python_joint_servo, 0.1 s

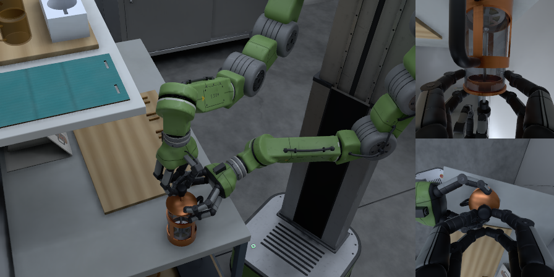R joints -7 21 45 50 115 154 134, 599 -132 1040, 1 0 -100, 98 -20 1, 20, tips 18 -18 145, 18 18 146, -18 6 141, -18 -4 141. L joints -40 5 0 89 116 34 138, 599 -113 981, 94 -27 -22, 28 96 0, 67, tips 19 41 147, 18 -42 147, -18 -33 146, -18 33 146. Torso joints 800. Base. Camera 1134 372 1901, -57 -44 -69, -65 76 4
right.servo_j([-0.126, 0.366, 0.786, 0.864, 2.004, 2.687, 2.334])
right.gripper.move(0.020)
right.move_thumb(0.018, -0.018, 0.145)
right.move_index(0.018, 0.018, 0.146)
right.move_middle(-0.018, 0.006, 0.141)
right.move_ring(-0.018, -0.004, 0.141)
left.servo_j([-0.706, 0.085, 0.001, 1.550, 2.030, 0.590, 2.415])
left.gripper.move(0.067)
left.move_thumb(0.019, 0.041, 0.147)
left.move_index(0.018, -0.042, 0.147)
left.move_middle(-0.018, -0.033, 0.146)
left.move_ring(-0.018, 0.033, 0.146)
torso.move(0.800)
base.move(0.000, 0.000, 0.000)

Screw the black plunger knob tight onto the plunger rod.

right.servo_j([-0.134, 0.352, 0.768, 0.918, 1.935, 2.765, 2.685])
right.gripper.move(0.005)
right.move_thumb(0.018, 0.009, 0.132)
right.move_index(0.018, -0.020, 0.125)
right.move_middle(-0.018, -0.017, 0.128)
right.move_ring(-0.018, 0.017, 0.128)
left.servo_j([-0.706, 0.083, 0.007, 1.557, 2.045, 0.597, 2.395])
left.gripper.move(0.052)
left.move_thumb(0.019, 0.035, 0.147)
left.move_index(0.019, -0.033, 0.147)
left.move_middle(-0.018, -0.034, 0.146)
torso.move(0.796)
